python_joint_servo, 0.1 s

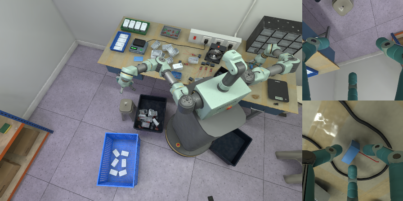R joints 94 100 -120 75 -100 75 -104, 233 -703 29, 5 7 -100, -58 -81 -9, 41, tips 0 -29 146, 25 14 146, -25 14 146. L joints 82 -4 68 113 -23 -132 -89, 425 519 247, 27 21 -94, -80 60 -9, 88, tips 0 52 147, 45 -26 147, -45 -26 147. Torso joints 356. Base. Camera -213 543 1275, 39 -15 -91, -41 -91 -2
right.servo_j([1.644, 1.746, -2.093, 1.317, -1.737, 1.314, -1.807])
right.gripper.move(0.041)
right.move_thumb(0.000, -0.029, 0.146)
right.move_index(0.025, 0.014, 0.146)
right.move_middle(-0.025, 0.014, 0.146)
left.servo_j([1.436, -0.074, 1.187, 1.968, -0.407, -2.302, -1.547])
left.gripper.move(0.088)
left.move_thumb(0.000, 0.052, 0.147)
left.move_index(0.045, -0.026, 0.147)
left.move_middle(-0.045, -0.026, 0.147)
torso.move(0.356)
base.move(0.000, 0.000, 0.000)

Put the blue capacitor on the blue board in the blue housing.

right.gripper.move(0.031)
right.move_thumb(0.000, -0.027, 0.145)
right.move_index(0.023, 0.012, 0.145)
right.move_middle(-0.022, 0.012, 0.145)
left.gripper.move(0.089)
